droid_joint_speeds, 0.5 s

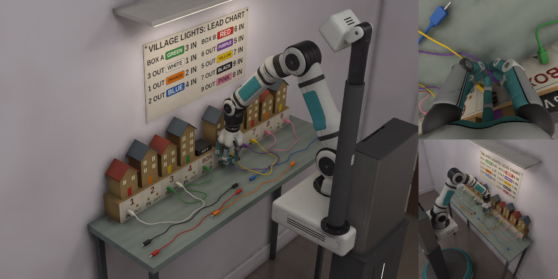R joints 4 25 114 0 36 -4, 556 -31 903, 8 0 -100, 100 0 8, 17, tips 0 -16 147, 16 -5 147, 11 13 147, -11 13 147, -16 -5 147. Torso joints 667. Base. Camera -800 1597 2229, 58 -64 -50, -74 -67 1

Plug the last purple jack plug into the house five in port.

[0.01, -0.08, 0.18, 0.07, -0.40, -0.07, 0.89, 0.000, 0.000, 0.000, 0.000, 0.000, 0.000, -0.004, 0.000, -0.002, 0.002, 0.000, -0.001, 0.000, 0.000, 0.000, 0.000, 0.000, 0.000, 0.000]
